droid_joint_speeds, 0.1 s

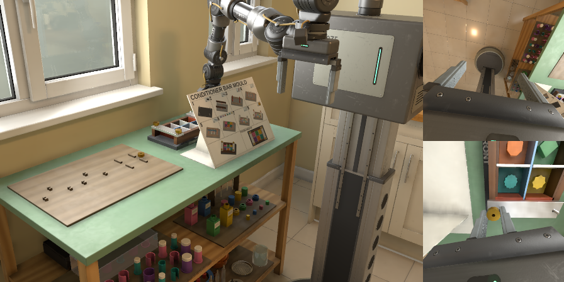R joints 43 114 -141 95 5 12 -123, -94 -698 88, -1 0 -100, 27 -96 0, 27. L joints 150 -3 -135 104 -29 48 -160, 456 34 452, 0 0 -100, 0 -100 0, 110. Torso joints 872. Base. Camera 1254 439 693, -71 -60 -38, -65 76 2

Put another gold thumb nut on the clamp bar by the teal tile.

[0.02, -0.02, -0.01, -0.01, 0.00, -0.01, 0.01, 1.00, 0.00, 0.01, 0.00, 0.01, 0.00, -0.01, 0.00, 0.00, 0.000, 0.000, 0.000, 0.00]
